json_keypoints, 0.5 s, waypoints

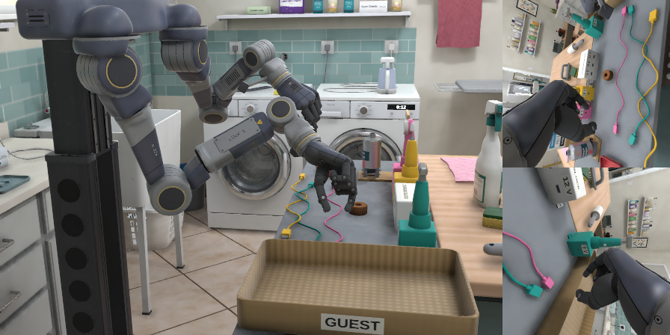R 521 -105 106, 11 -62 -78, 99 16 2, 15, tips 15 26 124, 15 68 126, 6 43 74, -9 40 66, -21 39 60. L 400 271 188, 27 32 -91, -77 64 0, 15, tips 15 -26 124, 15 -68 125, 6 -44 75, -10 -40 66, -21 -39 59. Base. Camera 642 -1280 517, -24 93 -27, 97 24 -2
{"right": {"points": [506.9, -31.1, 199.7, 503.5, -108.1, 106.1, 537.9, -102.5, 106.7], "thumb": [15.1, 25.6, 124.4], "index": [15.4, 67.7, 125.7], "middle": [6.3, 43.4, 74.3], "ring": [-9.5, 40.1, 66.2], "little": [-21.0, 39.1, 59.9]}, "left": {"points": [367.6, 232.0, 297.1, 386.8, 281.8, 188.2, 413.6, 259.4, 188.3], "thumb": [15.2, -25.7, 124.2], "index": [14.9, -67.6, 124.9], "middle": [6.5, -43.6, 74.7], "ring": [-9.8, -39.9, 65.8], "little": [-20.7, -39.0, 59.4]}, "base": [0.0, 0.0, 0.000]}

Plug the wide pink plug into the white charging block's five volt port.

{"right": {"points": [498.2, -34.7, 146.7, 495.6, -115.7, 56.4, 530.0, -108.9, 56.1], "thumb": [15.7, 24.9, 124.2], "index": [15.2, 68.0, 125.7], "middle": [5.8, 43.3, 74.0], "ring": [-9.6, 40.8, 65.7], "little": [-20.8, 39.1, 60.0]}, "left": {"points": [367.7, 231.8, 297.1, 386.9, 281.7, 188.2, 413.8, 259.2, 188.3], "thumb": [15.3, -25.5, 124.2], "index": [14.7, -67.8, 124.9], "middle": [6.4, -43.5, 74.8], "ring": [-9.8, -40.0, 65.5], "little": [-20.4, -39.0, 59.6]}}
